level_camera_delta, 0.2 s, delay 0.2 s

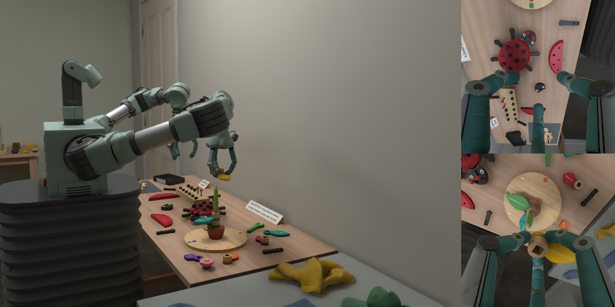R -35 298 1365, 0 100 0, 42 0 -91, 24, tips 0 -21 145, 18 10 145, -16 9 144. L -194 274 1594, 2 100 2, -53 3 -85, 63, tips 0 39 147, 34 -20 146, -35 -20 146. Base. Camera 549, 0 17 99, 100 -1 0

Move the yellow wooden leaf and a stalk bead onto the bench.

R560564439500514500485t500511495i484490491m514493493 L550498390502500496499t500499500i499500500m501500500 B500500500
